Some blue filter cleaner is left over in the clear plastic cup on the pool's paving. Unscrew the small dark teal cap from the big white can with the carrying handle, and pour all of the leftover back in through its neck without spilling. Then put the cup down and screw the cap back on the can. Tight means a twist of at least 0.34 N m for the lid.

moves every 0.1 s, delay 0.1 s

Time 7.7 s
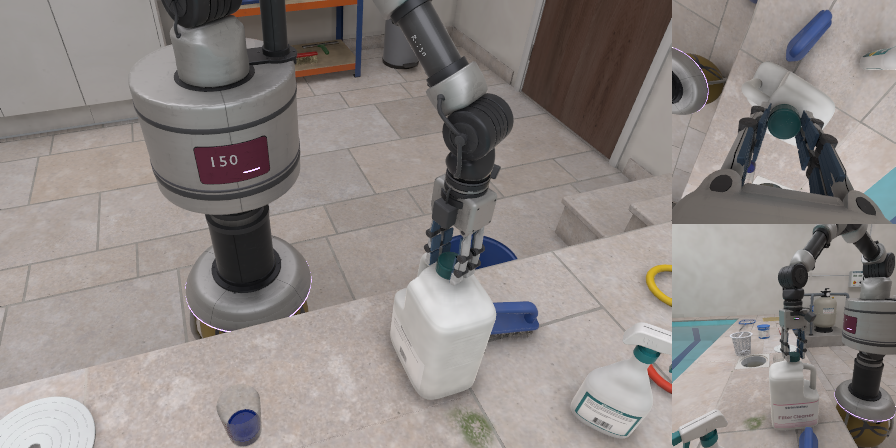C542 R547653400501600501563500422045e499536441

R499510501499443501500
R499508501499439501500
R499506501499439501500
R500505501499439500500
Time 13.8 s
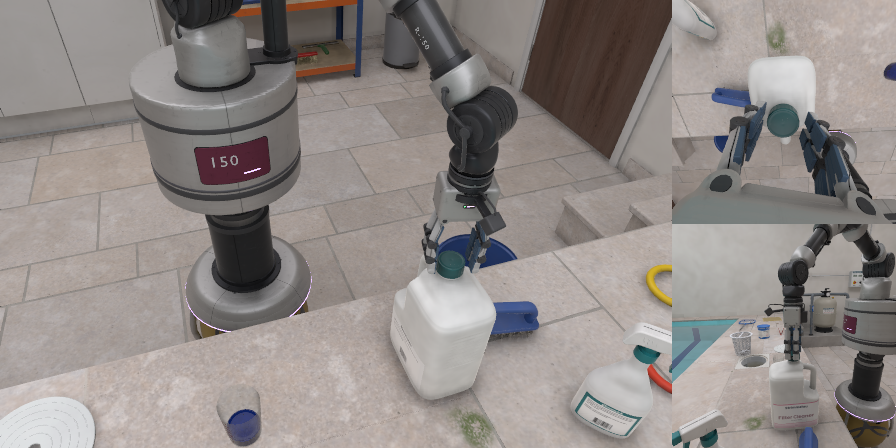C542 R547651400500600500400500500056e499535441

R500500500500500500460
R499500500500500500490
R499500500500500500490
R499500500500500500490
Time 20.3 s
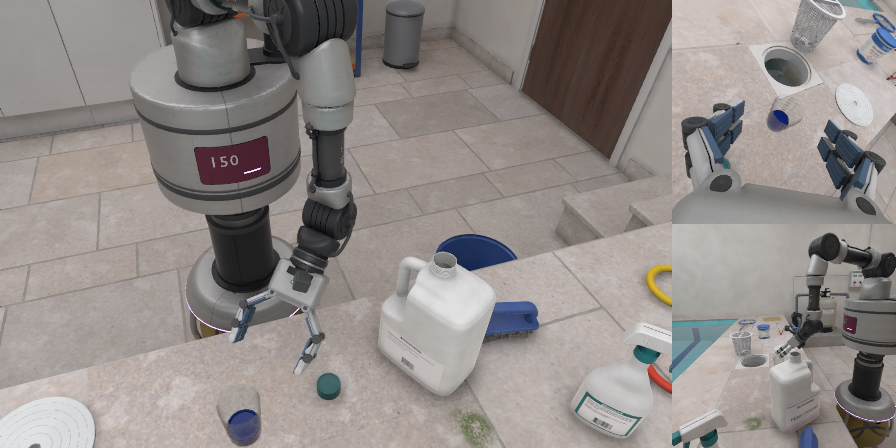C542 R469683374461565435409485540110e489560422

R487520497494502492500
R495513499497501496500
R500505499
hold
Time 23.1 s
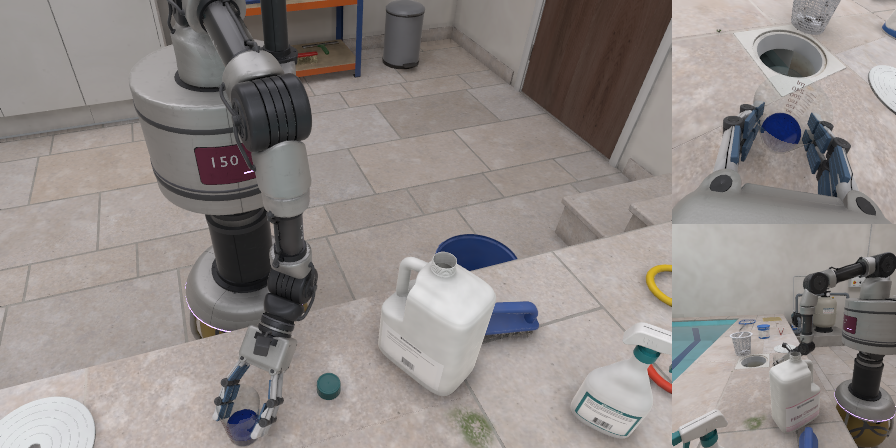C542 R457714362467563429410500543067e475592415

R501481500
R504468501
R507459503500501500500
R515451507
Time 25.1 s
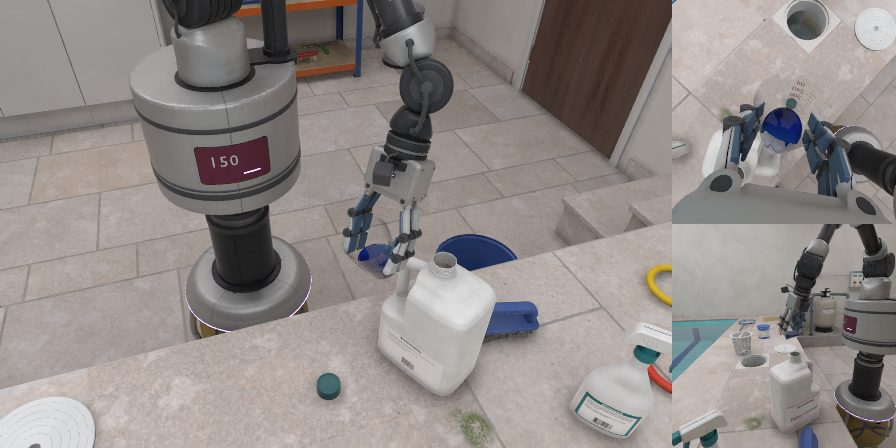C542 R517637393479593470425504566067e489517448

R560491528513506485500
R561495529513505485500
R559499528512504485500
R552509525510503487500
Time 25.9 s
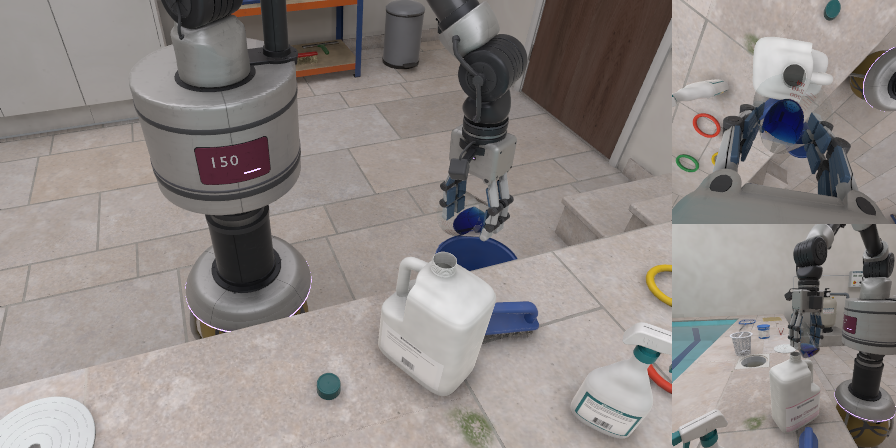C542 R557639412508600498435507575067e499525451

R506510502
R502504501
hold
hold
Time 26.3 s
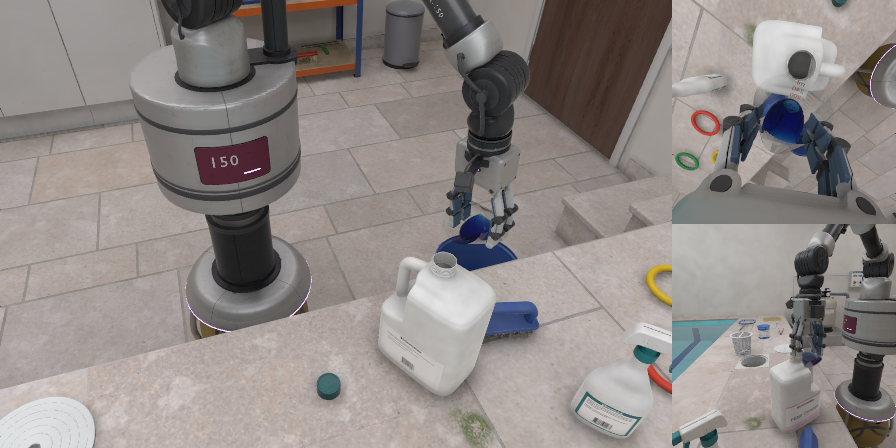C542 R560644414510600499435507575067e501528450

R500501500504500496500
R500503500507500491500
R499503499509500489500
R499502498508500489500
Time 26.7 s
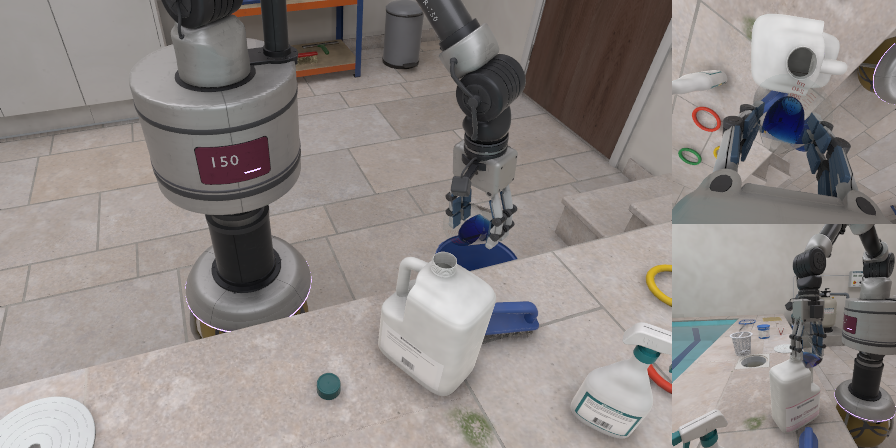C542 R560645414517598505435507576067e498528447

R499501498507500491500
R499501498505500493500
R498501499504500494500
R499501500504500495500
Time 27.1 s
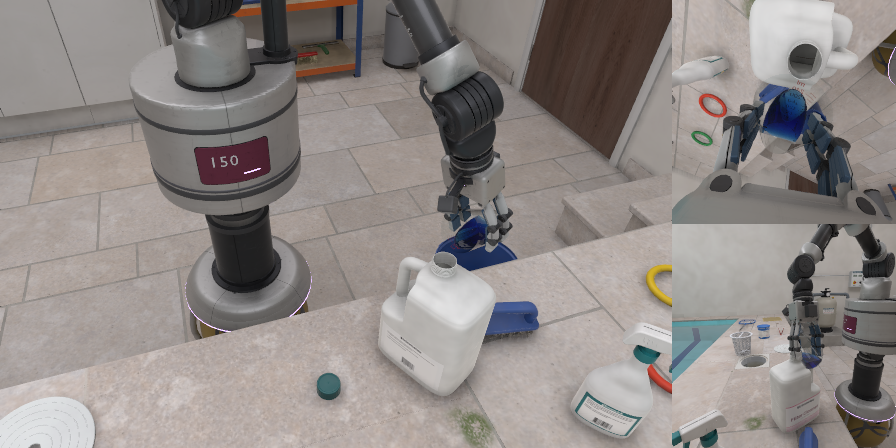C542 R560645413528595514436508576067e496528443

R498500499504500495500
R499499499504500495500
R498499499504500495500
R498498499504500495500
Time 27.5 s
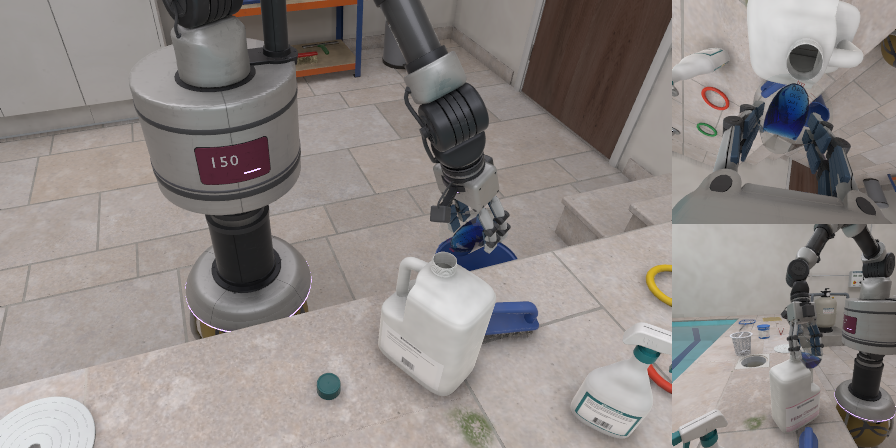C542 R559645413535592519437509577067e494529441

R498498499504500495500
R498497499504500495500
R498497499504500495500
R498496498505500495500
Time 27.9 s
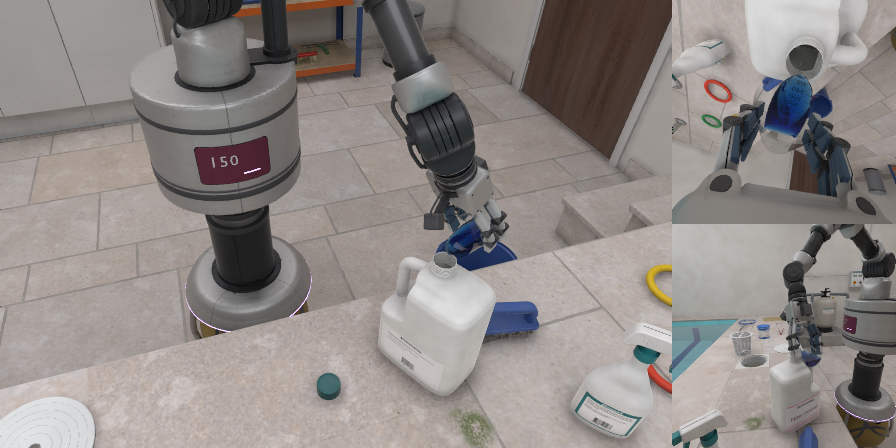C542 R559645413541588523437509577067e492529439

R499497498505500495500
R499496498504500495500
R498497499504500494500
R497496499504500494500
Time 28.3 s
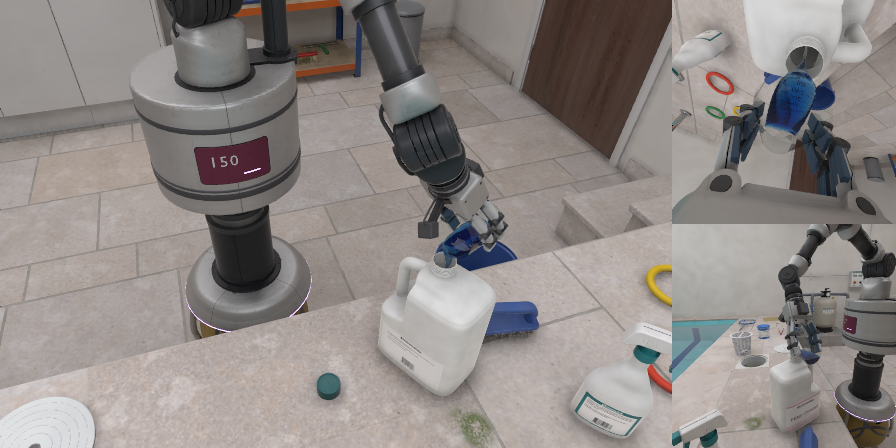C542 R558643412547583529438508578067e489530435

R497497498504500495500
R498496498504500495500
R498496498504500495500
R498497498504500494500
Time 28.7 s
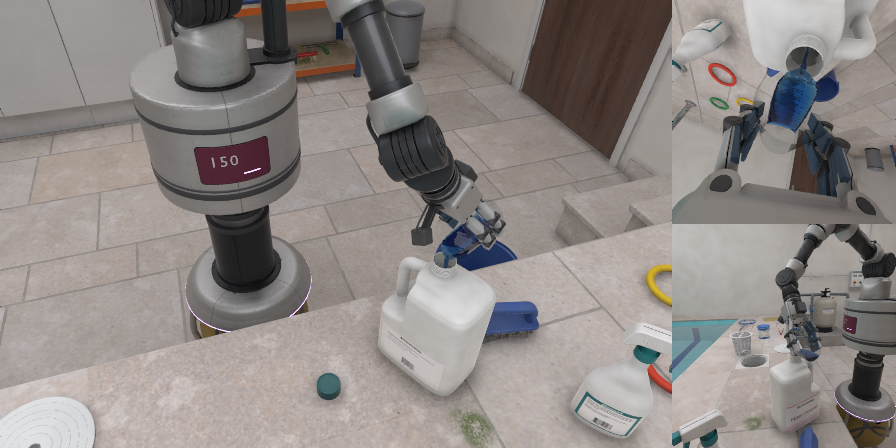C542 R557642412553578533438509578067e487531433

R498497498504500494500
R498497498505500495500
R497496498505500494500
R497496498505500493500
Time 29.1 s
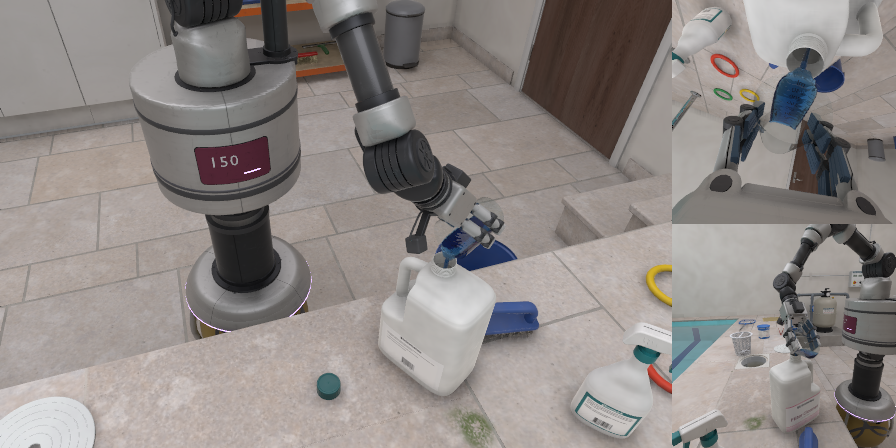C542 R556641411559572537439509579067e485533430

R496496497506500492500
R495496497507500492500
R495496496508500490500
R495495495509500489500
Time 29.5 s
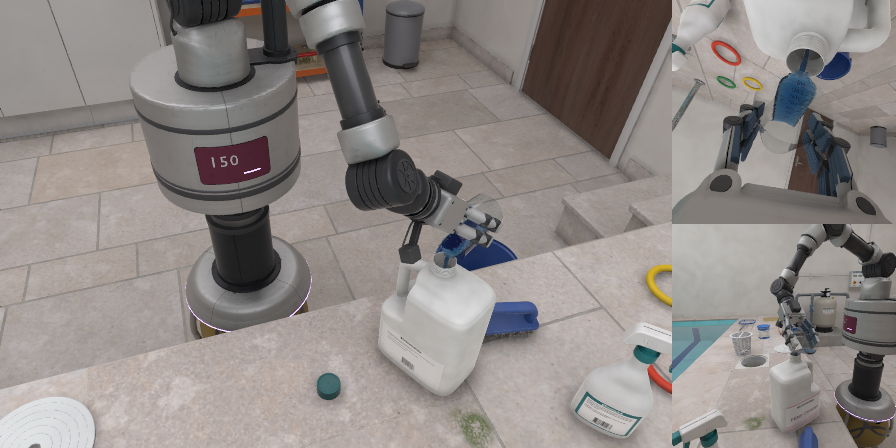C542 R555639410566562543440508579067e483537426

R494495495509500488500
R493495495509500488500
R493495495510501487500
R493495495510500487500
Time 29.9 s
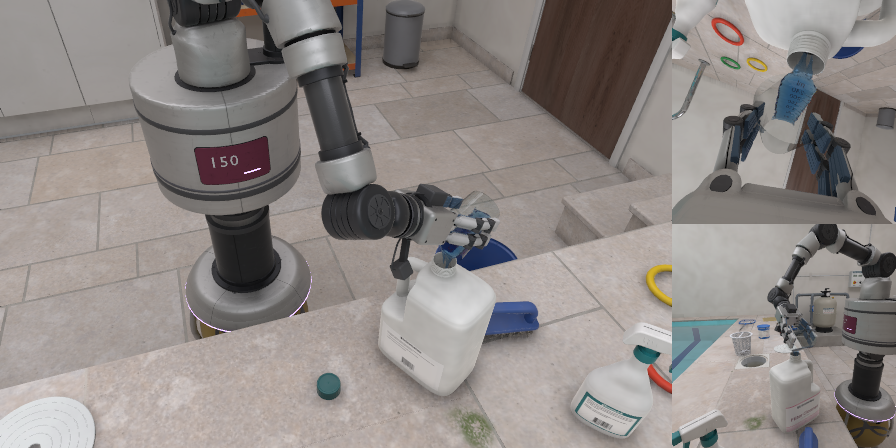C542 R552637408574545550441508580067e479544421

R493495494510500487500
R493493494510500488500
R492494494510500488500
R493494495509500488500
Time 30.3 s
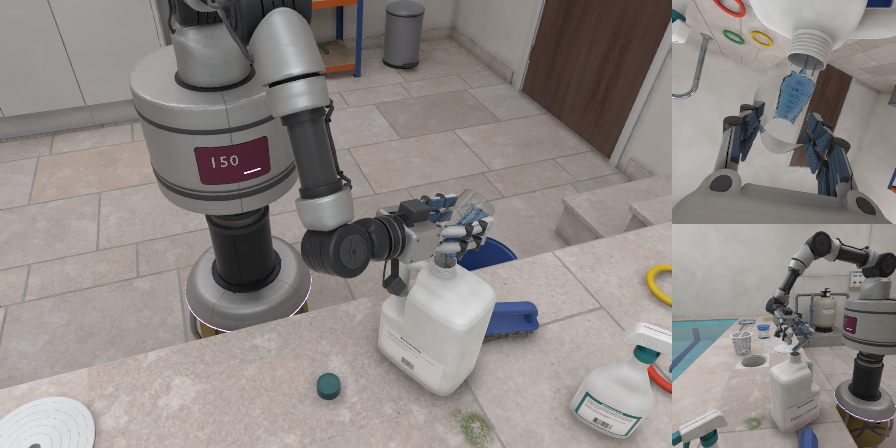C542 R549635405580524554443507582067e476554416

R495497497507500491500
R498498499
hold
hold
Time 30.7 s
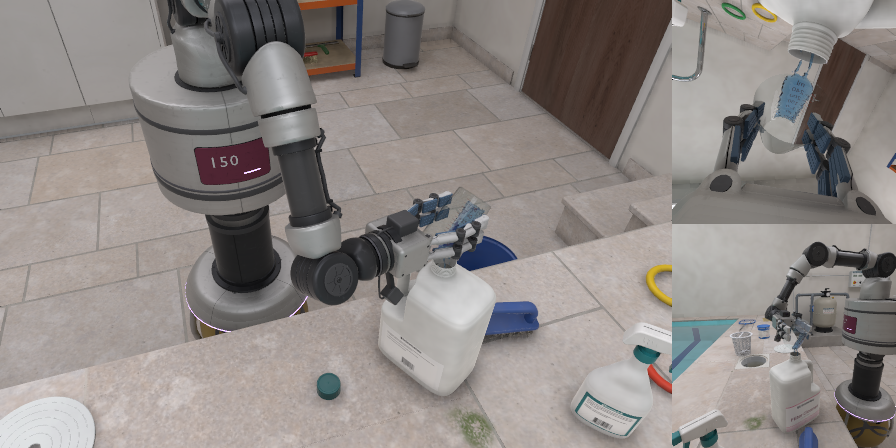C542 R547633404582509556443506582067e474562413

R500500499500500500500
hold
hold
hold
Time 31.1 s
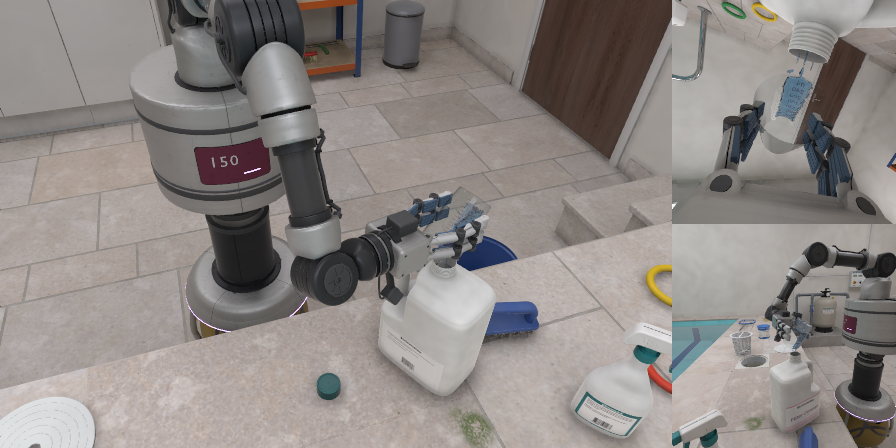C542 R547633404582509556443506582067e474562413

hold
hold
hold
hold
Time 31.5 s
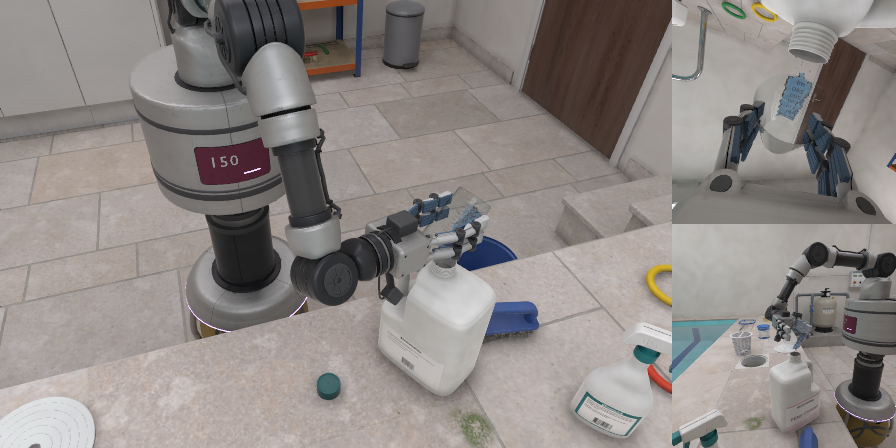C542 R547633404582509556443506582067e474562413

hold
hold
hold
hold
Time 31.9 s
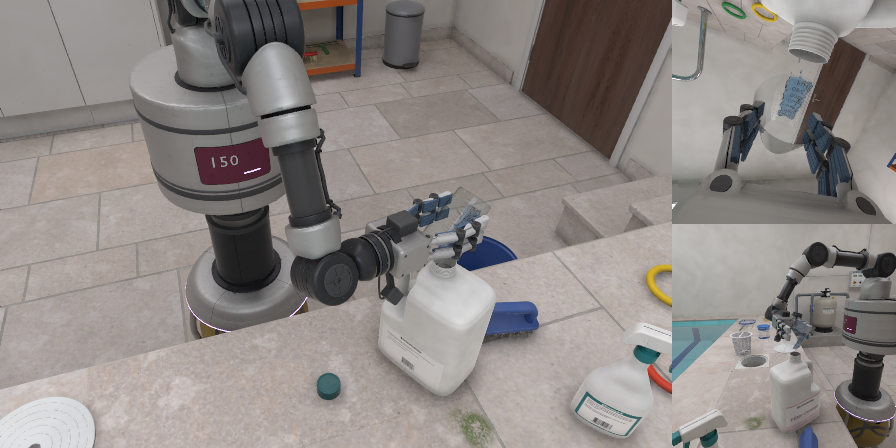C542 R547633404582509556443506582067e474562413

hold
hold
hold
hold
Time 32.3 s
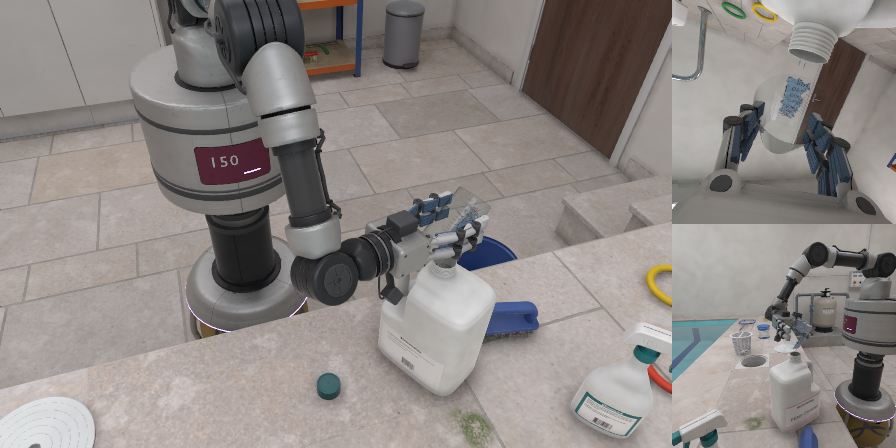C542 R547633404582509556443506582067e474562413

hold
hold
hold
hold
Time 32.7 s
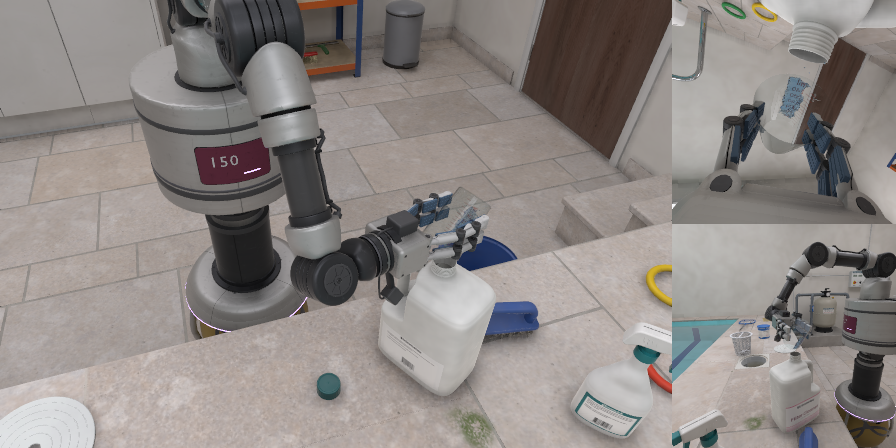C542 R547633404582509556443506582067e474562413

hold
hold
hold
hold
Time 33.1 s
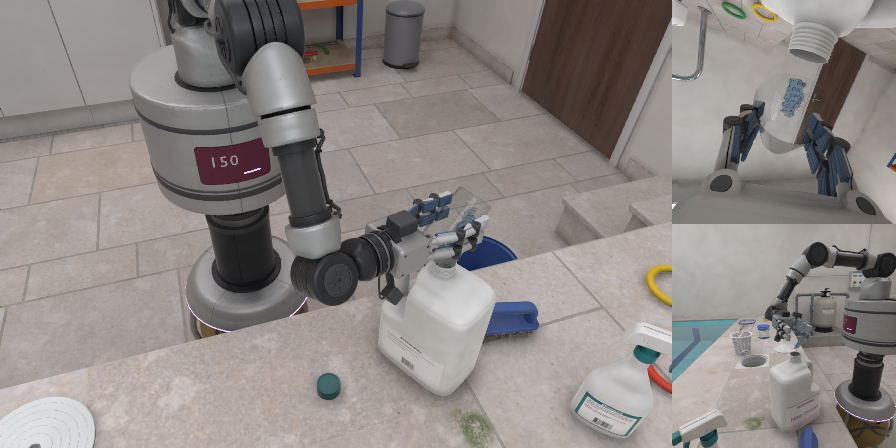C542 R547633404582509556443506582067e474562413

hold
hold
hold
hold
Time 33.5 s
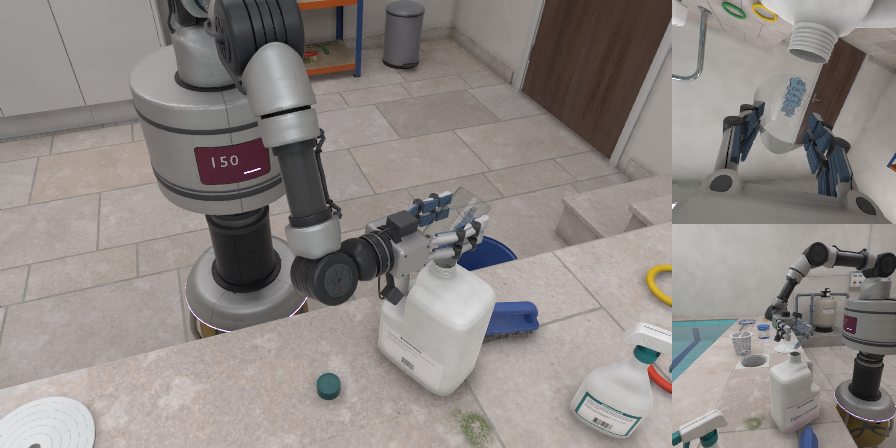C542 R547633404582509556443506582067e474562413

hold
hold
hold
hold
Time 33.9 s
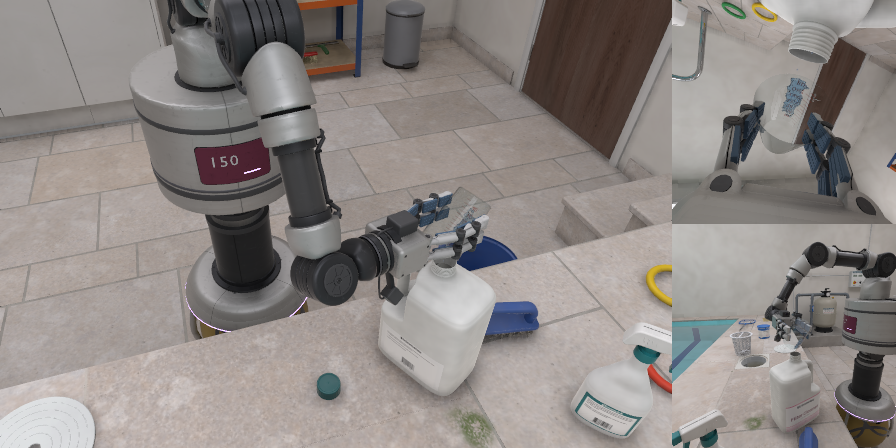C542 R547633404582509556443506582067e474562413

hold
hold
hold
hold
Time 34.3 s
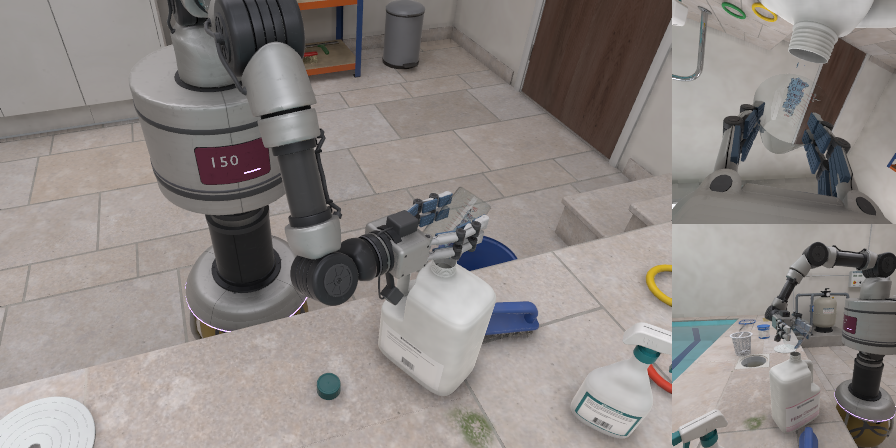C542 R547633404582509556443506582067e474562413

hold
hold
hold
hold
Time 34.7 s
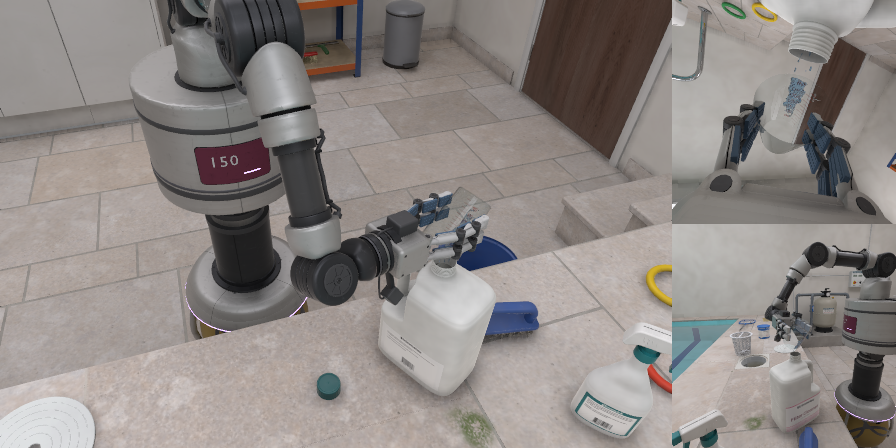C542 R547633404582509556443506582067e474562413

R503503503496500505500
R507506506491500512500
R511508510485500519500
R514511511482500524500
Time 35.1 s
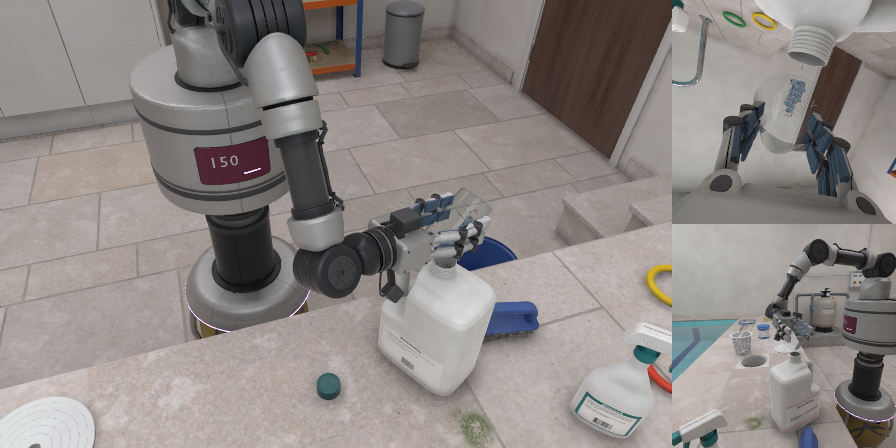C542 R549634405581518555443506582067e475558414

R514512511479500527500
R514513511478499528500
R513513511478499528500
R512515510478500529500
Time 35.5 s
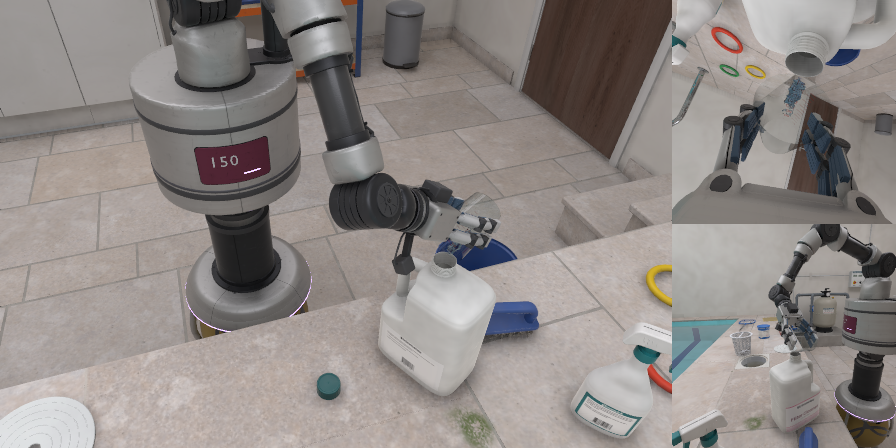C542 R554639409568558545440508580067e482539425

R511515508477500529500
R510513507477500528500
R508506505478500527500
R504497503479500526500
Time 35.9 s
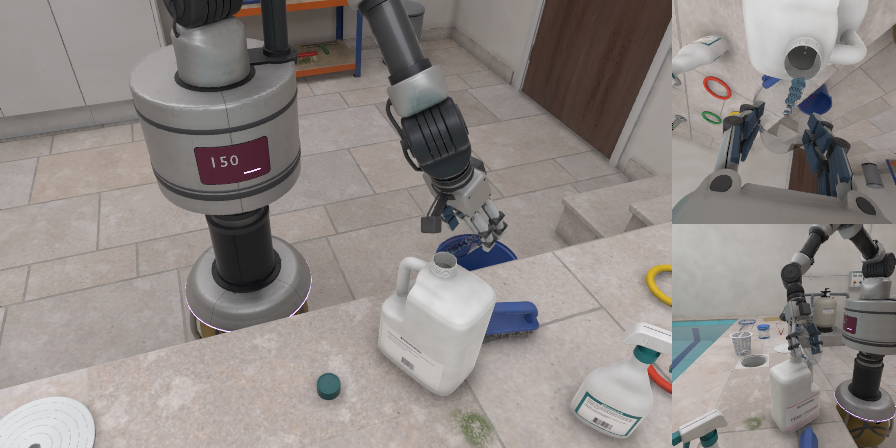C542 R558645413537590522437508577067e493529440

R493479495483500520500
R478465487488500514500
R459467478491499512500
R445481473490498514500
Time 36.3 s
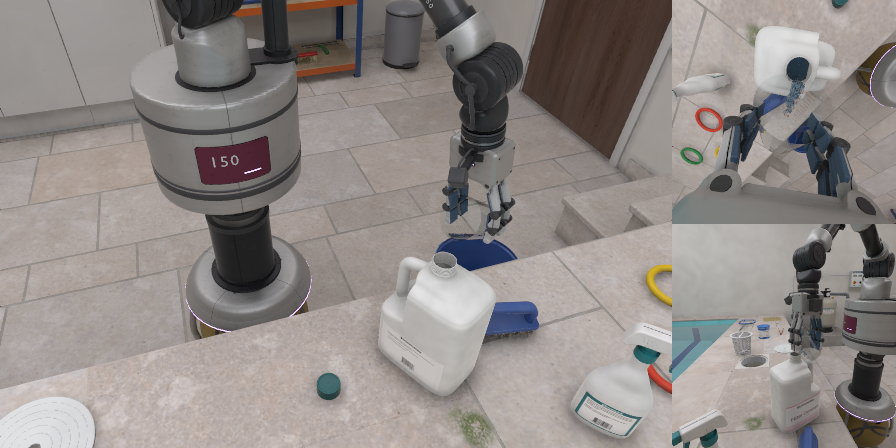C542 R556638412511599499434508575067e497523450

R438496470489496516500
R436504469488495517500
R435510469487494517500
R436514470486494516500
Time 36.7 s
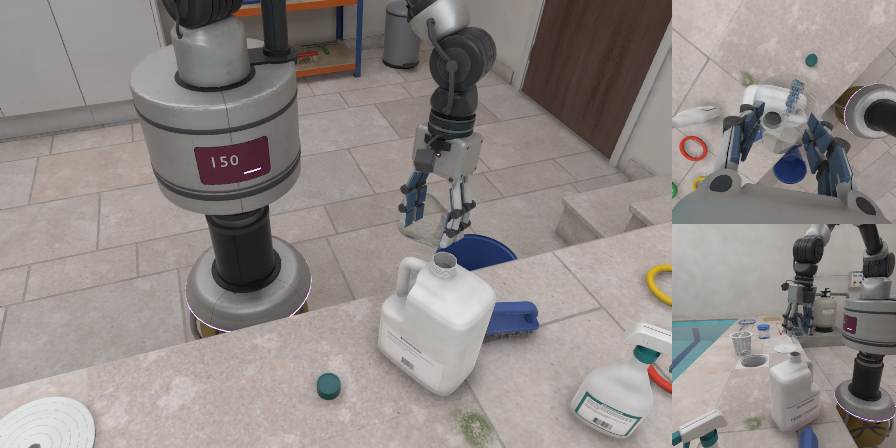C542 R534634400492598484429506570067e491517450

R438521471486494515500
R440528472486494515500
R443534473486494514500
R446539474486495514500
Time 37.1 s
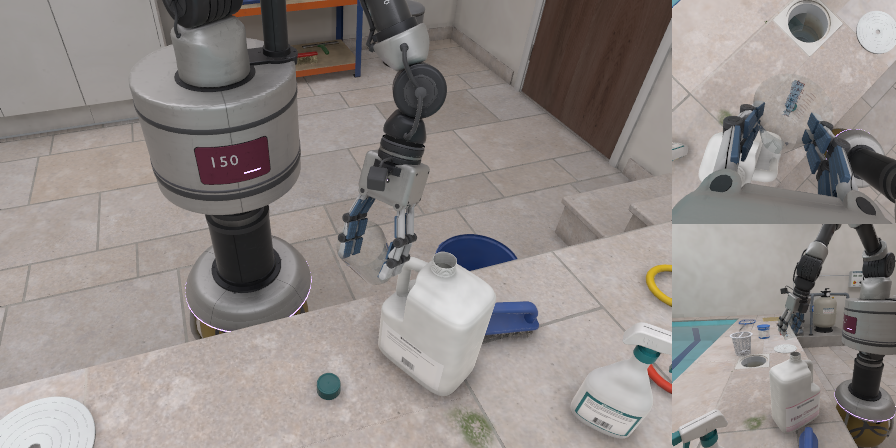C542 R510641389476590464422504563067e489518446

R449543475486495513500
R451546475486494513500
R454549477486494511500
R456551478487494510500
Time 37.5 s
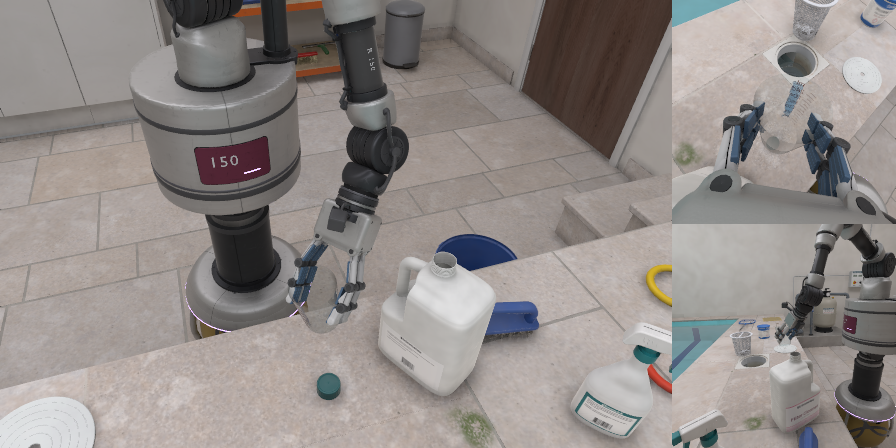C542 R490657378465576446417501556067e491532436

R457553479490494507500
R458553480493494505500
R458554481496494503500
R459554482498495501500
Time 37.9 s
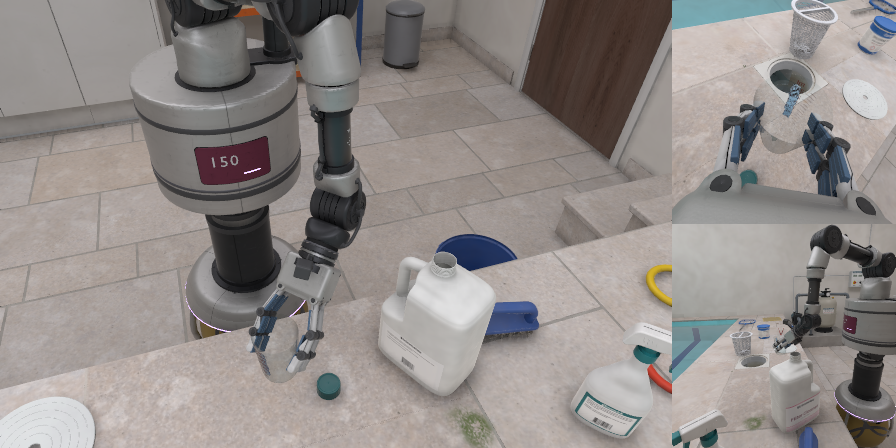C542 R474678369463564433412500548067e489556423

R464557484500496500500
R470558488500498500500
R480552493
R489543497
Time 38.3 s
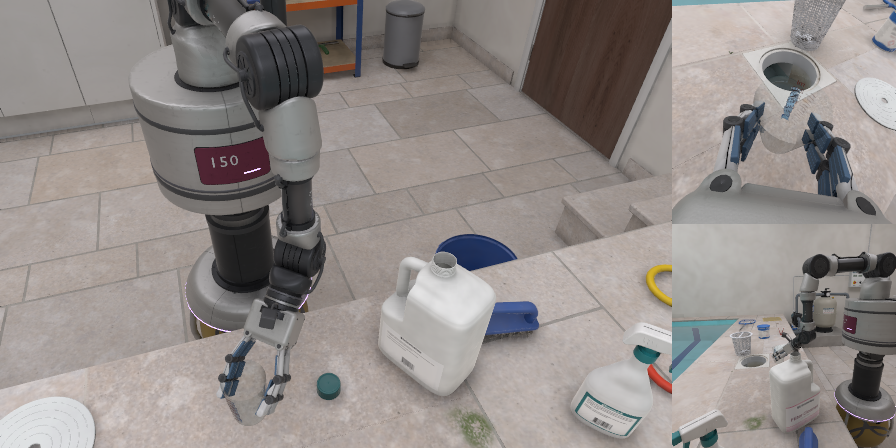C542 R460700363467563430410500543067e478578415

R495530499
R497520500
R498509500
hold
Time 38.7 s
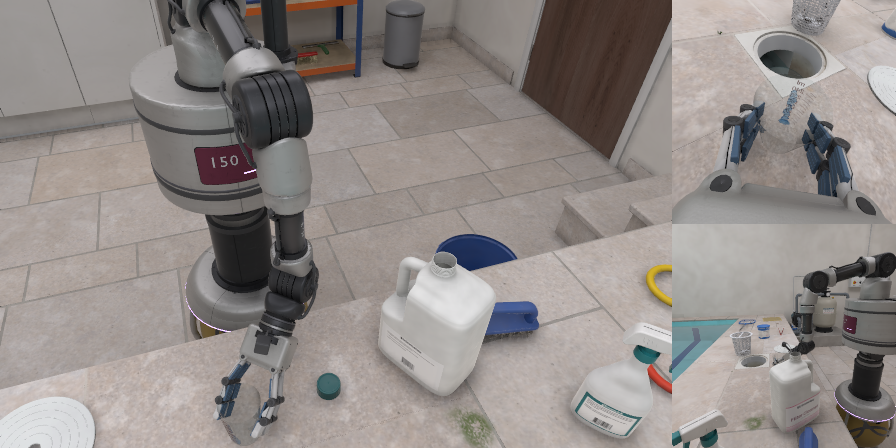C542 R458713362467563430410500543067e475591415

R498501501
hold
R499501501
hold
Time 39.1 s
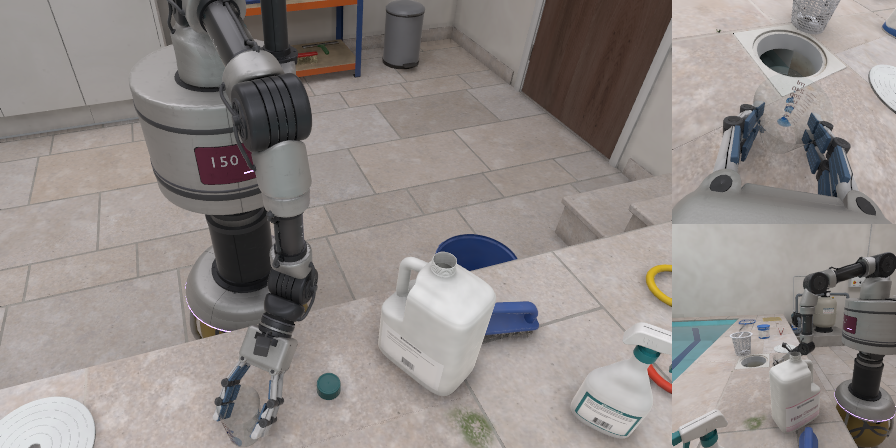C542 R458714362467563430410500543067e475592415

R500501501500500500515
hold
R500500500
hold
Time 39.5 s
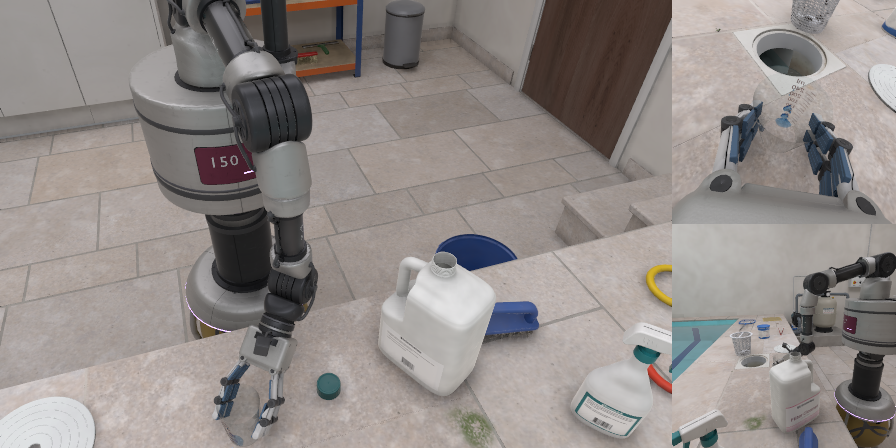C542 R457714362467563430410500543074e475592416

R500499499
hold
R501496501501500500515
R503484506502499501500
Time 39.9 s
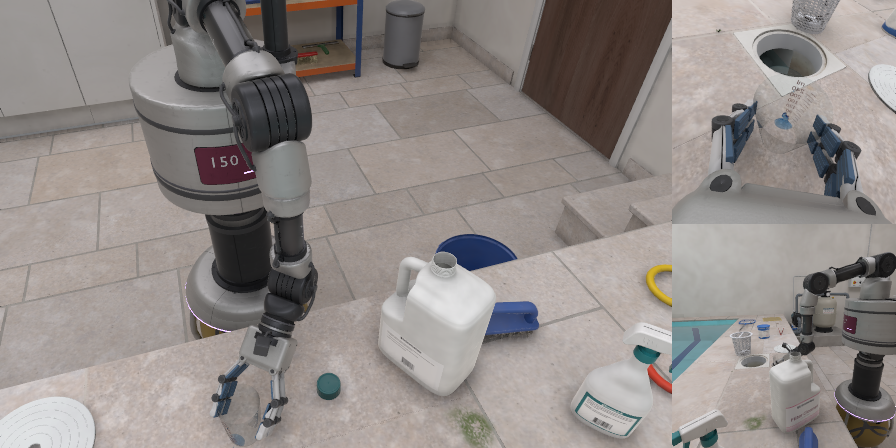C542 R458714362467563430410500543082e475592415

R506470511505498505518
R510459515512498513500
R515457518520499518500
R521466518525501515500
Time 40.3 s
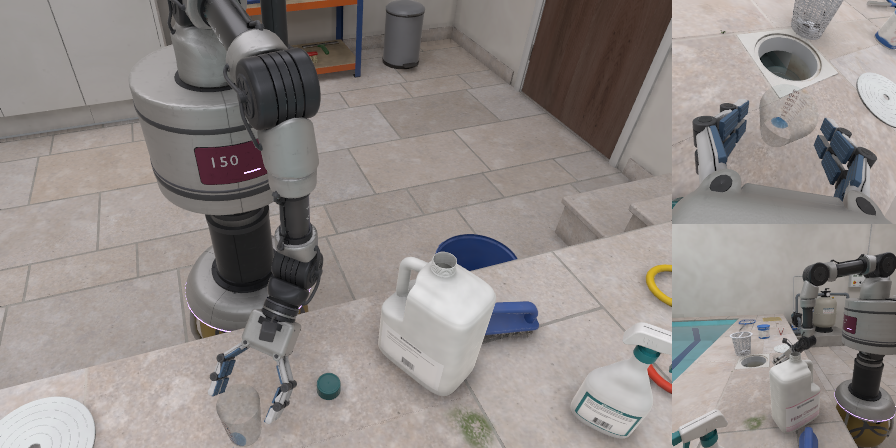C542 R460704366463565434409490541102e479580416

R525477517528502510495
R529487516529502502500
R532493515529500493500
R535497514528499486493
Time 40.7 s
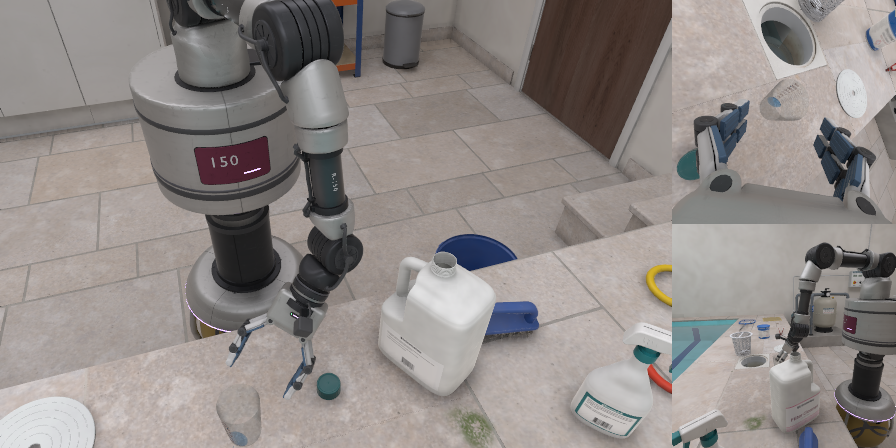C542 R468693373452578461413462532098e486565419

R536500512525497481500
R537503512521495477488
R536510511516493476500
R535516510511491476500
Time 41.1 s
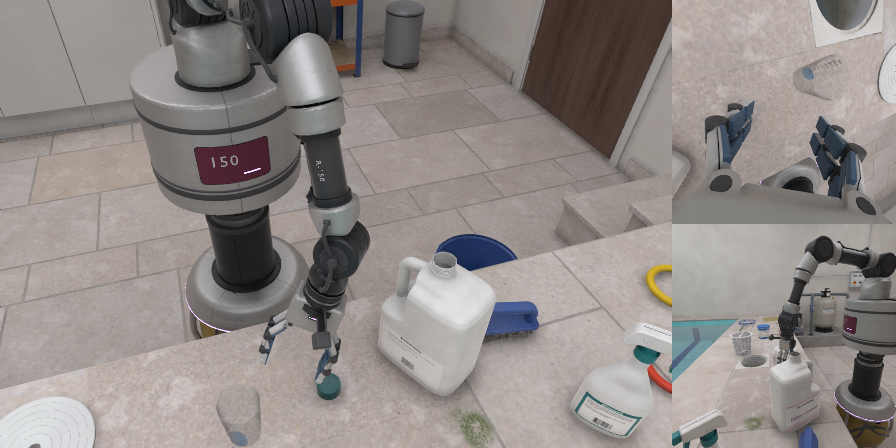C542 R482693379472596490405474517088e481558418

R529524508507492480494
R521531505504494487500
R512532503502497494495
R506524501
